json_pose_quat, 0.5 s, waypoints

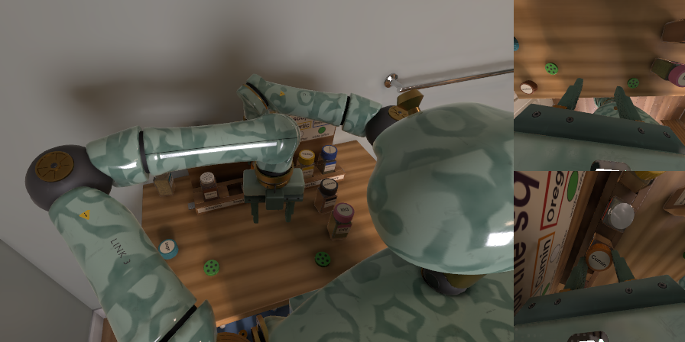R 585 59 115, 0 0 -100, -78 -62 0, 44. L 379 91 147, 0 1 -100, -26 -97 -1, 58. Base. Camera 60 209 609, 70 -19 -69, -28 -96 -2
{"right": {"position": [0.585, 0.059, 0.115], "rotation": [0.002, 0.901, -0.435, 0.002], "gripper": 0.044}, "left": {"position": [0.379, 0.091, 0.147], "rotation": [0.003, -0.991, 0.130, 0.003], "gripper": 0.058}, "base": [0.000, 0.000, 0.000]}

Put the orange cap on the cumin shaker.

{"right": {"position": [0.585, 0.060, 0.112], "rotation": [0.002, 0.541, -0.841, 0.002], "gripper": 0.035}, "left": {"position": [0.380, 0.091, 0.147]}}
